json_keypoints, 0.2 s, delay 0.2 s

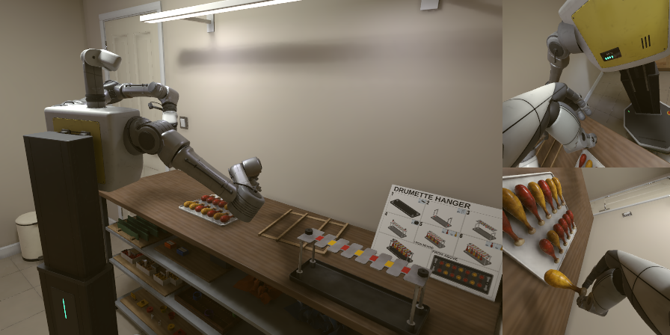R 617 -412 148, 58 -30 -76, 52 85 6, 7, tips 16 34 134, 17 65 136, 7 49 68, -11 47 60. L 374 -67 388, 0 0 -100, 79 61 0, 35, tips 14 -25 134, 25 -77 136, 7 -76 135, -11 -44 71. Base. Camera -832 -964 691, 89 36 -27, 38 -92 2
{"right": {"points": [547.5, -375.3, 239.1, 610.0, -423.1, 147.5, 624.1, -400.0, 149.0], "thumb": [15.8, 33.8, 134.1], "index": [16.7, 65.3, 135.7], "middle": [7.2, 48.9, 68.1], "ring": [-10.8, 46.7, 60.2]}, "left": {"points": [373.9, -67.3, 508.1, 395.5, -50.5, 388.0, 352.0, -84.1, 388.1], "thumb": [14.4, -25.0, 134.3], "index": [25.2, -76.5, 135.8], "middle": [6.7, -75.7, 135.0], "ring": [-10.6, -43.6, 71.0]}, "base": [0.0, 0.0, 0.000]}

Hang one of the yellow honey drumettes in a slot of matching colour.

{"right": {"points": [505.3, -441.8, 244.2, 553.5, -517.9, 164.3, 570.3, -507.5, 167.0], "thumb": [15.8, 42.8, 132.1], "index": [17.7, 57.6, 133.6], "middle": [7.1, 48.9, 68.0], "ring": [-10.8, 46.7, 60.1]}, "left": {"points": [373.1, -67.1, 508.2, 394.8, -50.4, 388.2, 351.3, -84.0, 388.3], "thumb": [13.9, -25.2, 134.2], "ring": [-10.6, -43.4, 70.3]}}
